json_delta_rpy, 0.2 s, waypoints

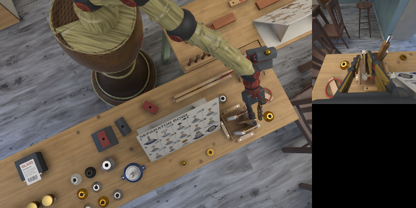R 840 -224 169, 46 -58 -67, -78 -63 1, 24. Base. Camera 385 -429 1511, -3 12 -99, 97 24 0

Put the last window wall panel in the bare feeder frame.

{"arm": {"position": {"x": -2.4, "y": 8.8, "z": 41.5}, "rotation": {"roll": 1.8, "pitch": 1.4, "yaw": 6.5}, "grip": 0.21}, "base": {"forward": 0.4, "left": 0.2, "turn_left": 0.0}}
